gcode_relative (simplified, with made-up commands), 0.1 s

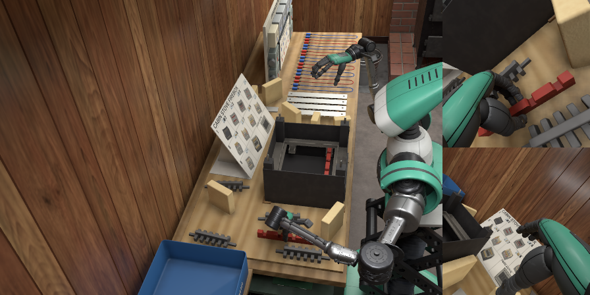R 362 -362 314, 47 33 -82, 68 46 57, 96, tips 15 -12 123, 21 106 124, 4 106 125, -13 107 122, -28 104 102. L 441 274 44, 0 3 -100, 1 100 3, 23, tips 15 -28 125, 24 -66 125, 6 -65 125, -10 -40 66, -21 -39 59. Base. Camera 258 1339 1360, 26 -73 -63, -96 -25 -11

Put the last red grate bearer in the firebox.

T2 G91 G1 X-0.1 Y0.1 Z-0.6
